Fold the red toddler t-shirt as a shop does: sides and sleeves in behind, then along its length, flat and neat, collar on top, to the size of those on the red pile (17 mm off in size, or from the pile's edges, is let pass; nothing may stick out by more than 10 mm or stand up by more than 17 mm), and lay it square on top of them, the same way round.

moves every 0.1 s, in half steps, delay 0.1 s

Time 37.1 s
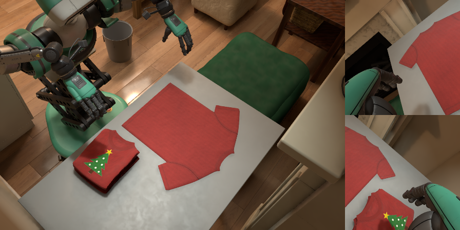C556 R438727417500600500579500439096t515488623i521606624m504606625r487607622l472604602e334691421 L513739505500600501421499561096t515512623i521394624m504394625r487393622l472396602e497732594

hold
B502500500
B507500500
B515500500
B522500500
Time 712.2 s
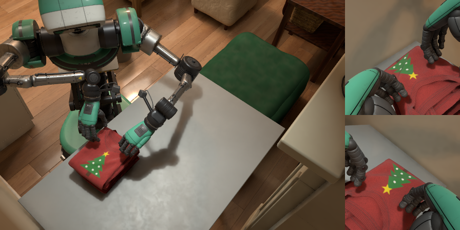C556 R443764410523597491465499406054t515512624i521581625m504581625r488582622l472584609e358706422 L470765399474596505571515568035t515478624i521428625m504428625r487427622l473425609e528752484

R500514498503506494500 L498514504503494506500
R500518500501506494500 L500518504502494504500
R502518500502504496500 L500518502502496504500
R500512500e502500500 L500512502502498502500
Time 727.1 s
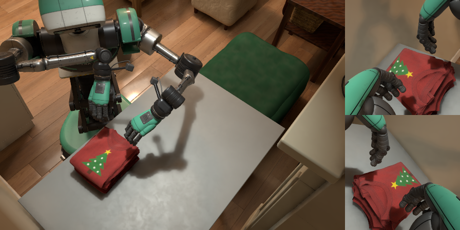C556 R450751427506600493482494402057t515510624i521582625m504583626r488584622l473586609e371695428 L481751404491600504589506545057t515490624i521417625m504417626r487417622l472414609e528745481

R507492527491500509500e531468527 L519490512490506505500
R507492527493500509500e529472525 L519492512490506505500
R505494526493500507500e526478521 L521492510490504505500
R505496524493500507500e524484520 L519496510492504505500
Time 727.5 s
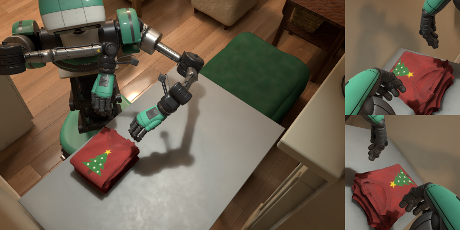C556 R451750432501599487482488402057t515510624i521582625m504583626r488584622l473586609e377689433 L485750406487599497591513541057t515490624i521417625m504417626r487417622l472414609e531745485

R505498524493500507500e524484522 L519498510492504505500
R507498523494500505500e522484522 L517500508492504505500
R504496516496500502500e514486515 L511498505
hold
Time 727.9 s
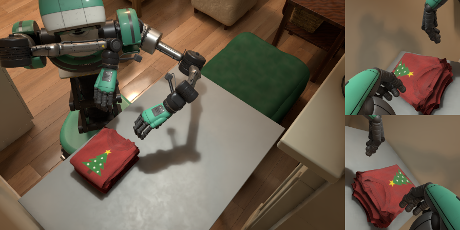C556 R452750436497599483483483403057t515510624i521582625m504583626r488584622l473586609e381686437 L488749408484598493591517538057t515490624i521417625m504417626r487417622l472414609e532747488

R498500500
L498502500
hold
hold
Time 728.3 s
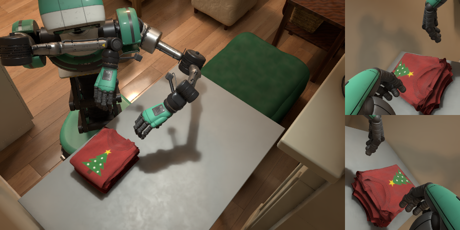C556 R452750436497599483483483403057t515510624i521582625m504583626r488584622l473586609e381686437 L488750408484598493591517538057t515490624i521417625m504417626r487417622l472414609e532746489

Lt505497501i500496500
Lt529483499i501481497m500489501r500495500
Lt550459487i503463490m500466499r499485500l497492497
Lt549439469i504454480m500446488r497462493l493480491
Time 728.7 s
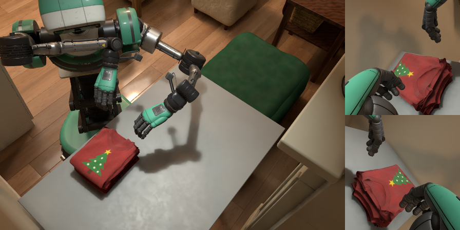C556 R452750436497599483483483403057t515510624i521582625m504583626r488584622l473586609e381686437 L488750408484598493591517538058t556464619i523389620m504393627r487406622l471410608e532746489

Lt520430456i504464479m500447478r496449480l490472484
Lt491443461i502480486m501466479r496458477l492475483
Lt483468477i501491492l495485487
Lt488489494i501494494m500494494r499492492
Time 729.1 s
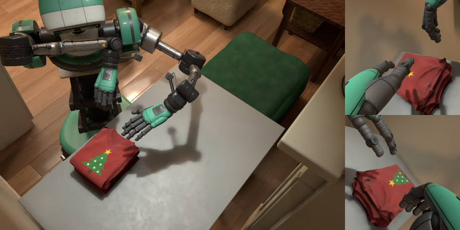C556 R452750436497599483483483403057t515510624i521582625m504583626r488584622l473586609e381686437 L488749408484598493591517538029t562399575i526361602m505349605r483358600l462382591e532746489

Lt494497499l499496495
Rt505503501i500504500m500501500 Ll499497496
Rt529517499i501516499m499511501r500504500l499500500 Li500499499
Rt550541487i503536491m499534499r499517500l497507498
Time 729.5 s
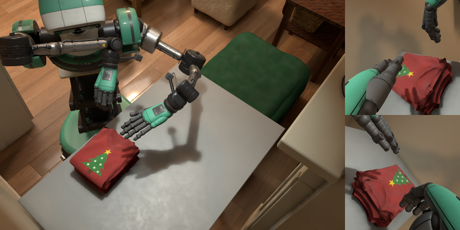C556 R452750436497599483483483403057t524515625i521588625m504586626r488585622l473586609e381686437 L488749408484598493591517538030t556396574i527357597m504347602r482356598l460378585e532746489

Rt549561469i505546481m500554488r497542490l493518492
Rt520570456i505541475m501553478r496549481l491527485
Rt490557461i503523482m501535479r496539478l492525483
Rt483532478i501511490m500515487l494519483
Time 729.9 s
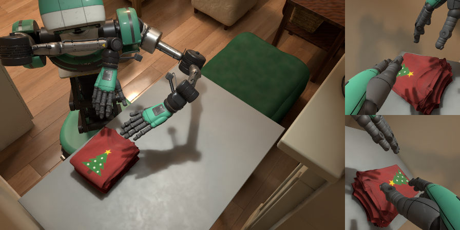C556 R452750436497599483483483403037t570591582i526639602m504648608r484637606l463612595e381686437 L488750408484598493591517538030t556396574i527357597m504347602r482356598l460378585e532746489

Rt489511493i500505495m500506494r499508492
Rt494503499
R497502494 L493502495500500502500
R490506481498500500500t498501499 L484506486
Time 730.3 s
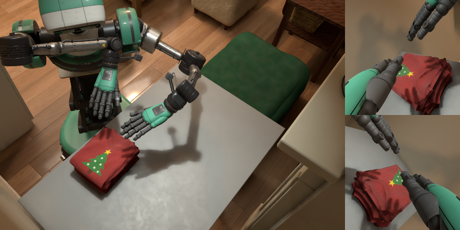C556 R452750436497599483483483403030t556603575i526644597m504654602r483644598l460622585e381686437 L488750407484598493591518538030t556396574i527357597m504347602r482356598l460378585e532746488

R484508467496502500500l500500501 L475510476498498502500
R482510464 L473512473498498502500
R484512463496502500500l500501500 L473514473498498504500
R482516462496502502500 L473516473498496504500
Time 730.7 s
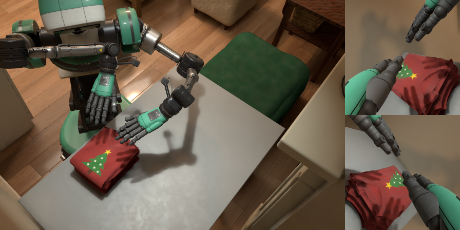C556 R449752429497598481482481404030t556604574i526644597m504654602r483644598l460623585e378687435 L483752402482598492590520539030t556396574i527357597m504347602r482356598l460378585e530748484

R480518462496502502500 L469520471
R480520460496502500500l500499500 L469522469498496504500e488506483
R477522458496502500500 L466524467498496504500
R477524456494504501500 L468528467496496504500
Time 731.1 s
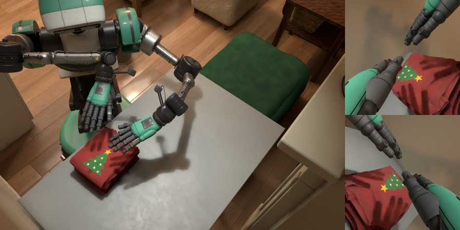C556 R444757419495597478481478404030t556604574i526644597m504654602r483644598l460622585e374689432 L475757395479597491588523541030t556396574i527357597m504347602r482356598l460378585e527750481

R477528458494504501500e485506494 L466530467496496504500
R476530460494504501500 L468532467496496504500
R476532462 L470532467498496504500
R476532464494502501500 L472532467498496504500
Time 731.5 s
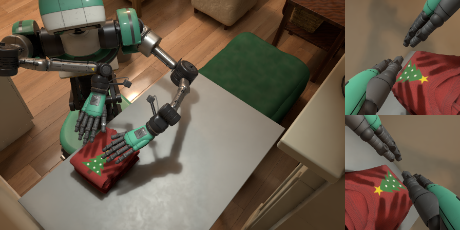C556 R440762412494597475479475406030t556604574i526644597m504654602r483644598l460623585e370691431 L470763389477597489587526543030t556396574i527357597m504347602r482356598l460378585e523753476

R476532464494502501500 L473534469496496504500
R474532467494502501500 L473534469496498504500
R476534468 L475534471
R477534472496500500500 L479534472498500504500
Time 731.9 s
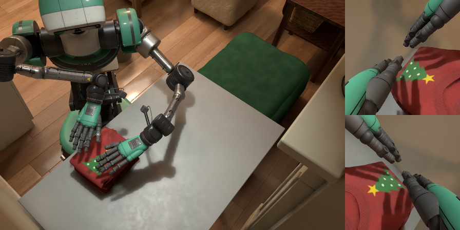C556 R435769404493596472478471407030t556604574i526644597m504654602r483644598l460623585e367694428 L464770382474596487585529544030t556396574i527357597m504347602r482356598l460378585e519757473

R484536480496500502500e499508494 L484536480
R491534489 L491534489496500502500
R497534494498500500500 L496534496
R498536498 L500536500
